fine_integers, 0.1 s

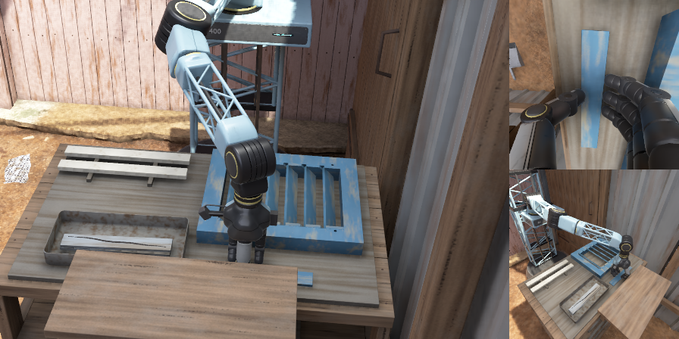R 975 78 785, 3 -1 -100, -100 4 -3, 28, tips 0 -27 176, 30 25 178, 0 25 178, -30 25 178. Camera 2098 98 1866, -81 -1 -59, -4 100 4
97454,7808,78471,-21595,22579,-365,2810,0,-2653,17556,3034,2457,17765,0,2487,17752,-3034,2487,17762

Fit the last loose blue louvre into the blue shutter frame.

97467,7810,78198,-21587,22583,-376,2843,0,-2685,17566,3034,2449,17767,0,2483,17758,-3034,2482,17768
